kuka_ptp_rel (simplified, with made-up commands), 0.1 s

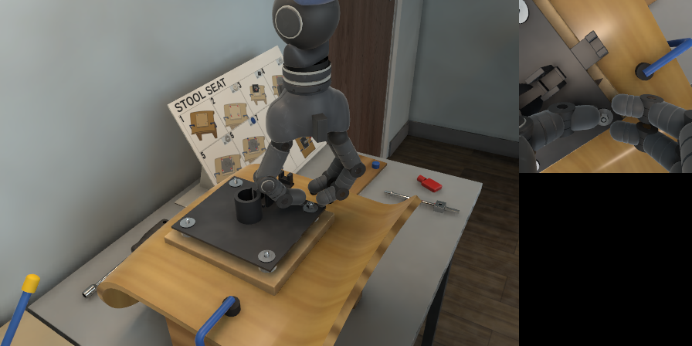R joints 15 129 -23 133 -61 24 -53, 402 -598 235, -1 0 -100, -100 1 1, 10, tips 0 -17 159, 15 15 160, -15 16 160. Torso joints 600. Base. Camera 601 -107 625, -21 -81 -54, -95 29 -7

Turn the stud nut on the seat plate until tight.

PTP_REL {A1 -0.75, A2 0.78, A3 -0.05, A4 -0.05, A5 1.11, A6 0.11, A7 -10.22}
GRIP(10.8)
